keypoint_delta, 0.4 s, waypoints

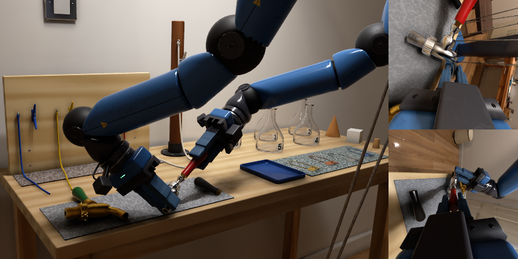R 19 267 902, -55 52 -66, -29 -85 -43, 23. L -40 326 780, 72 69 5, 62 -61 -50, 16. Camera 357, 1 22 98, 100 -3 0

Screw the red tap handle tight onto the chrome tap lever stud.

R500499501505515508496486493 L500500499490509509510490493
